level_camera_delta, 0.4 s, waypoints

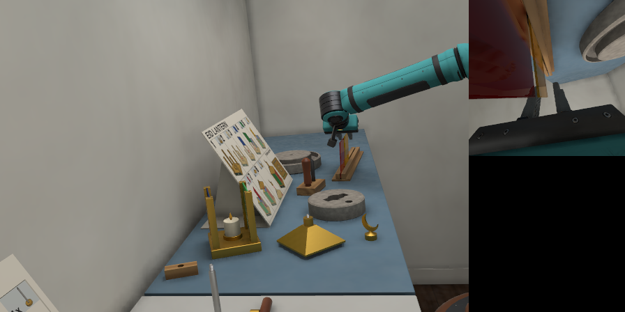R 354 326 1600, 30 59 75, -93 0 37, 25. Camera 445, -3 21 98, 99 13 0

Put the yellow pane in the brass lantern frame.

R500502500500499500477
